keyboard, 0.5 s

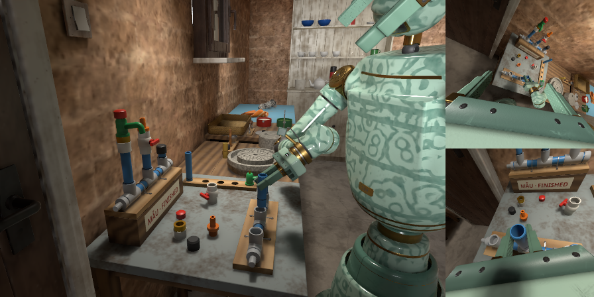R 105 336 712, -81 58 -10, -12 0 99, 25. L 201 -43 445, -57 73 37, 12 -36 92, 110. Base. Camera 1242, 0 31 95, 100 1 0

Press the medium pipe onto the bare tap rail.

R> a3 f27 w2 x10
